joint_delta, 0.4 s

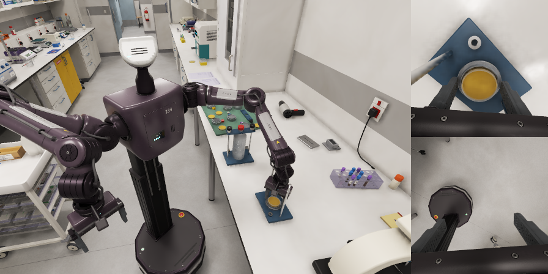R joints 15 134 -9 131 -66 37 130, 324 -379 314, 0 0 -100, 0 -100 0, 110. L joints 94 32 -126 69 -60 15 45, 575 268 49, -1 0 -100, -100 -8 1, 68. Torso joints 858. Base. Camera 771 -424 901, -55 59 -59, 74 68 -1

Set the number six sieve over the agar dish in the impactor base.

R502500499501500500500500 L556524517541447509500500 B500500500
